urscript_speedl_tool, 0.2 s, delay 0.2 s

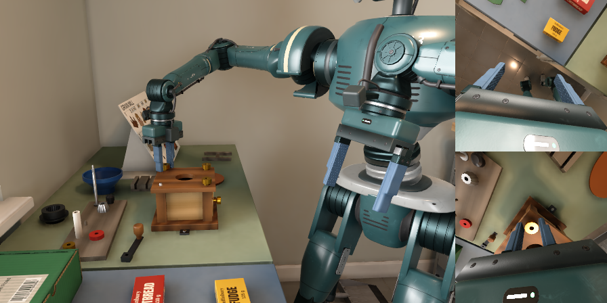R -177 314 944, 0 100 0, 58 0 82, 31. L 197 212 513, -29 95 -12, -39 0 92, 102. Base. Camera 444, 0 28 96, 100 0 0

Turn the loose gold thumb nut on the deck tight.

speedl(in_tool([-0.002, -0.001, 0.000, 0.00, 0.00, -2.19]), a=5) # right
rq_move(182) # right
speedl(in_tool([0.000, 0.000, 0.000, 0.00, 0.00, 0.00]), a=5) # left
rq_move(19) # left
set_base([0.000, 0.000, 0.00])
